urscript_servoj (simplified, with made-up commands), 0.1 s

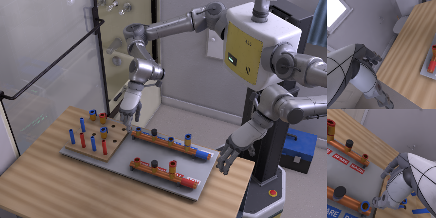R joints 66 42 -64 113 49 -69 52, 650 -20 137, 0 1 -100, 84 54 0, 35, tips 13 15 134, 16 86 135, 7 47 80, -11 44 71. L joints 21 108 -12 106 -83 58 -160, 525 457 304, 0 0 -100, -100 0 0, 104, tips 9 10 133, 25 -112 135, 6 -113 135, -11 -113 131. Torso joints 702. Base. Camera 1162 1071 1230, -39 -66 -64, -86 52 0
right: servoj([1.1473, 0.7339, -1.1244, 1.9658, 0.8527, -1.2096, 0.9145])
right: rq_move(169)
right: set_thumb([0.013, 0.015, 0.134])
right: set_index([0.016, 0.086, 0.135])
right: set_middle([0.007, 0.047, 0.080])
right: set_ring([-0.011, 0.044, 0.071])
left: servoj([0.3704, 1.8797, -0.2139, 1.8416, -1.4436, 1.0187, -2.7846])
left: rq_move(0)
left: set_thumb([0.009, 0.010, 0.133])
left: set_index([0.025, -0.112, 0.135])
left: set_middle([0.006, -0.113, 0.135])
left: set_ring([-0.011, -0.113, 0.131])
set_torso([0.702])
set_base([0.000, 0.000, 0.0000])

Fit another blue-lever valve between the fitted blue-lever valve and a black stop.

right: servoj([1.1540, 0.7812, -1.1074, 1.8659, 0.9264, -1.1320, 0.7877])
right: set_thumb([0.013, 0.016, 0.134])
right: set_index([0.016, 0.087, 0.135])
left: servoj([0.3698, 1.8801, -0.2139, 1.8411, -1.4428, 1.0185, -2.7855])
